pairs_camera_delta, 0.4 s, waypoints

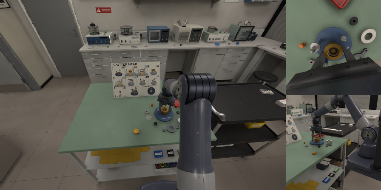R 160 101 823, 0 76 65, 87 31 -37, 58. Base. Head 3 40. Camera 674, 0 -76 -65

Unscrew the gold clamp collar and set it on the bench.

position x=+0 y=-2 z=-1 rotation rx=-0.3 ry=-37.7 rz=-32.0 grip=-8 | base forward=+0 left=+0 turn_left=+0.0
